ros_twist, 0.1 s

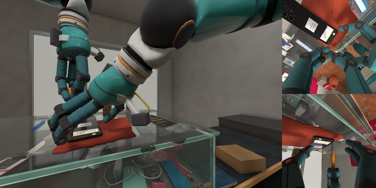R 429 -8 46, 56 46 -69, -63 77 0, 85, tips 0 -51 145, 12 51 147, -12 51 147. L 457 27 111, -1 1 -100, -79 -61 0, 0, tips 0 3 144, 12 -6 145, -12 -5 145. Base. Head -22 0. Camera 191 -34 113, 92 -38 0, -38 -92 0

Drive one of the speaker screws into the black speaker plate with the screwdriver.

right_twist: {linear: {x: 0.000, y: 0.000, z: 0.000}, angular: {x: 0.00, y: 0.00, z: 0.00}}
right_gripper: {position: 0.085}
right_thumb: {thumb_x: 0.000, thumb_y: 0.000, thumb_z: 0.000}
right_index: {index_x: 0.000, index_y: 0.000, index_z: 0.000}
right_middle: {middle_x: 0.000, middle_y: 0.000, middle_z: 0.000}
left_twist: {linear: {x: 0.003, y: -0.005, z: -0.001}, angular: {x: -0.03, y: -0.04, z: 1.96}}
left_gripper: {position: 0.000}
left_thumb: {thumb_x: 0.000, thumb_y: 0.000, thumb_z: 0.000}
left_index: {index_x: 0.000, index_y: 0.000, index_z: 0.000}
left_middle: {middle_x: 0.000, middle_y: 0.000, middle_z: 0.000}
cmd_vel: {linear: {x: 0.000, y: 0.000}, angular: {z: 0.00}}
head: {pan: 0.00, tilt: 0.00}
